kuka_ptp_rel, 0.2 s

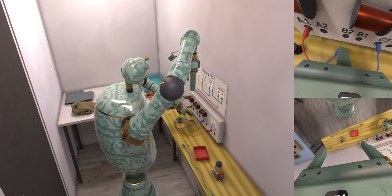R joints 150 23 -99 83 -92 140 -168, 333 -101 587, 0 0 -100, 0 100 0, 110. L joints 42 76 -73 113 29 -52 -87, 469 415 76, 69 11 -71, 15 -99 -1, 0. Torso joints 432. Base. Camera 80 -1139 1072, 3 89 -46, 99 -8 -8

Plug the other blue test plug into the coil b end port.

L: PTP_REL {A1 0.62, A2 -0.96, A3 0.11, A4 -1.26, A5 0.89, A6 0.10, A7 -1.13}
L: GRIP(0.3)
